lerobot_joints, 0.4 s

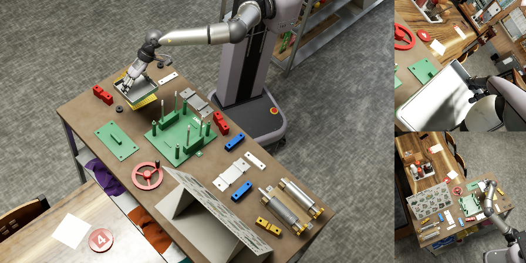R joints 121 36 -95 78 -89 57 129, 199 -713 196, 0 1 -100, 31 -95 -1, 81, tips 13 -5 105, 19 106 96, 3 107 102, -10 82 102. Torso joints 765. Base. Camera 1302 -1057 1646, -47 27 -84, 41 91 6
{"j1.pos": 121.3, "j2.pos": 35.8, "j3.pos": -95.4, "j4.pos": 78.0, "j5.pos": -89.3, "j6.pos": 56.6, "j7.pos": 128.7, "grip.pos": 100, "thumb_x.pos": 12.7, "thumb_y.pos": -5.1, "thumb_z.pos": 104.6, "index_x.pos": 18.9, "index_y.pos": 105.6, "index_z.pos": 95.6, "middle_x.pos": 2.6, "middle_y.pos": 106.8, "middle_z.pos": 101.8, "ring_x.pos": -10.5, "ring_y.pos": 82.0, "ring_z.pos": 102.2, "t1.pos": 765.3, "forward.pos": 0.0, "left.pos": 0.0, "turn_left.pos": 0.0}

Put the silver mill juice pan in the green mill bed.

{"j1.pos": 122.9, "j2.pos": 24.9, "j3.pos": -104.4, "j4.pos": 77.0, "j5.pos": -96.6, "j6.pos": 66.2, "j7.pos": 140.7, "grip.pos": 100, "thumb_x.pos": 13.9, "thumb_y.pos": -26.4, "thumb_z.pos": 95.3, "index_x.pos": 19.9, "index_y.pos": 111.3, "index_z.pos": 90.5, "middle_x.pos": 0.0, "middle_y.pos": 123.5, "middle_z.pos": 90.2, "ring_x.pos": -10.5, "ring_y.pos": 81.9, "ring_z.pos": 102.3, "t1.pos": 765.4, "forward.pos": 0.0, "left.pos": -0.3, "turn_left.pos": 0.0}
